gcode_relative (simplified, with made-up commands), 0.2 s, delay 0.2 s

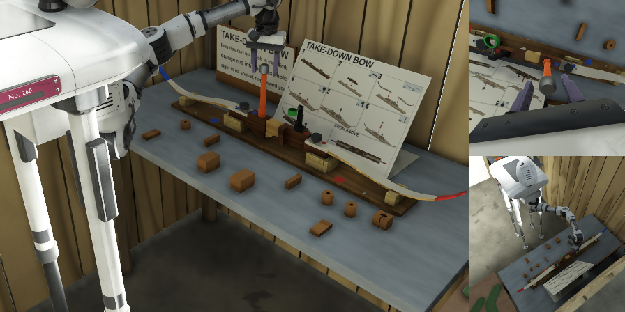R 862 55 1051, 0 0 -100, -47 88 0, 56. Base. Camera -316 -922 1682, 62 58 -53, 69 -73 1

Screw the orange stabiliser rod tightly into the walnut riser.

G91 G1 X-0.1 Y0.1 Z16.3 A0.1 B-0.3 C0.1 S55.8
